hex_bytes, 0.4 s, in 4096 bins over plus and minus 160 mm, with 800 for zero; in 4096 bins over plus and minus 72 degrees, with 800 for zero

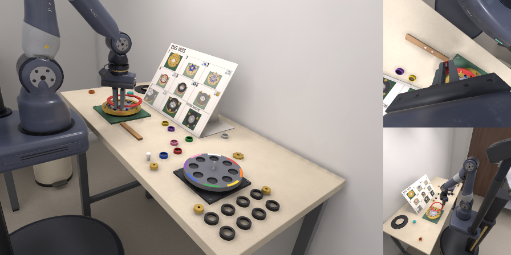R -228 382 939, -1 100 0, -100 -1 3, 11. Base. Camera 468, 4 43 90, 100 -9 0

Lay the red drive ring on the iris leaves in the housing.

59B8818BB8017FA708FFF800800800
